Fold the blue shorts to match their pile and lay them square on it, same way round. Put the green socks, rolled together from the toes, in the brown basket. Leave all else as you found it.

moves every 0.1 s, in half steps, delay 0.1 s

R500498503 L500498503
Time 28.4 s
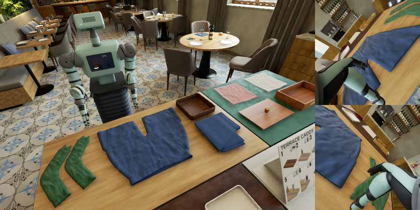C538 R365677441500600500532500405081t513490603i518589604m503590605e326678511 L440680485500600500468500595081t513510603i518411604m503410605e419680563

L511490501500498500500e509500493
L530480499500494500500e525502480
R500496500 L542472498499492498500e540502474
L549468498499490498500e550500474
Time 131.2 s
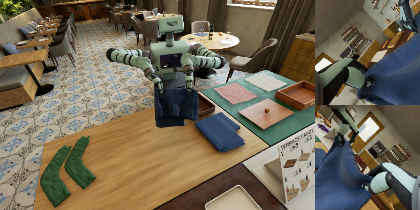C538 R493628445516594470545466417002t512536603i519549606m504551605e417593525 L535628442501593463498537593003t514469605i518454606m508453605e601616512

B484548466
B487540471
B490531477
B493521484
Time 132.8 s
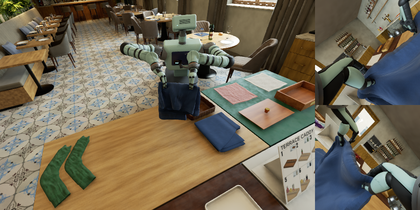C538 R497628458513594468534466412002t512536603i519549606m504551605e430593544 L539628451496593463509537592003t514469605i518454606m508453605e611616512

hold
R502496503
hold
hold
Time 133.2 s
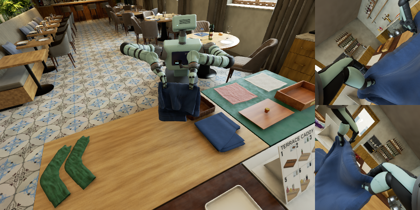C538 R497628458512594468534466412002t512536603i519549606m504551605e430593544 L539628451496593463509537592003t514469605i518454606m508453605e611616512

hold
hold
hold
hold
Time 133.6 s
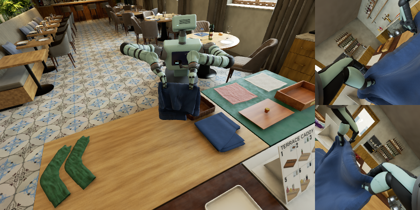C538 R497628458512594468534466412002t512536603i519549606m504551605e430593544 L539628451496593463509537592003t514469605i518454606m508453605e611616512

hold
hold
hold
hold
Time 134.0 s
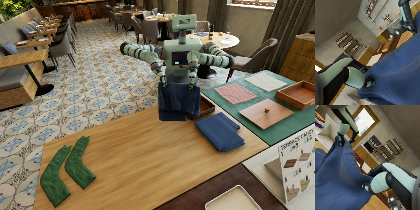C538 R497628458512594468534466412002t512536603i519549606m504551605e430593544 L539628451496593463509537592003t514469605i518454606m508453605e611616512

hold
hold
hold
hold
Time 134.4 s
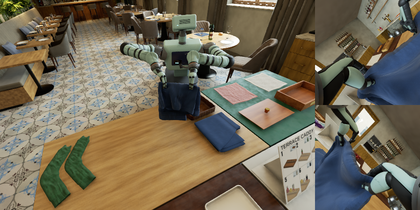C538 R497628458512594468534466412002t512536603i519549606m504551605e430593544 L539628451496593463509537592003t514469605i518454606m508453605e611616512

hold
hold
hold
hold
